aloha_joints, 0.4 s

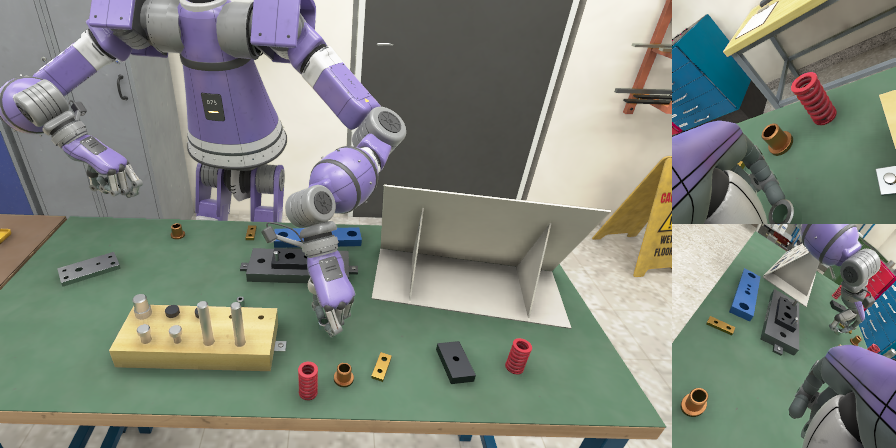R joints 47 50 -42 123 81 -75 -30, 340 -100 143, 0 0 -100, 9 100 0, 26, tips 16 18 107, 16 75 108, 6 43 75, -10 40 66. L joints 38 52 -38 91 22 -69 69, 499 385 22, 0 0 -100, -80 -60 0, 8, tips 18 -30 107, 18 -62 108, 7 -43 65, -10 -41 57. Torso joints 518. Base. Camera 1079 490 632, -83 -13 -55, -18 98 3
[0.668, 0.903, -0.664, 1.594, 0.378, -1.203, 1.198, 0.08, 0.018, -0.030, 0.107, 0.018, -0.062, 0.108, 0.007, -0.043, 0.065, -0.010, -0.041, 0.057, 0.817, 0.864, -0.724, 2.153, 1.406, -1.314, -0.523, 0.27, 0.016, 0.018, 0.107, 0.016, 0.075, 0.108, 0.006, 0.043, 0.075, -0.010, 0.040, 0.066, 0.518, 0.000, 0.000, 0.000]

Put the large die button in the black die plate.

[0.551, 1.117, -0.670, 1.930, 0.470, -1.155, 1.171, 0.00, 0.017, -0.036, 0.104, 0.019, -0.054, 0.105, 0.006, -0.044, 0.063, -0.010, -0.043, 0.056, 0.818, 0.865, -0.724, 2.153, 1.407, -1.315, -0.522, 0.27, 0.016, 0.018, 0.107, 0.016, 0.075, 0.108, 0.006, 0.044, 0.075, -0.010, 0.040, 0.066, 0.518, 0.000, 0.000, 0.000]
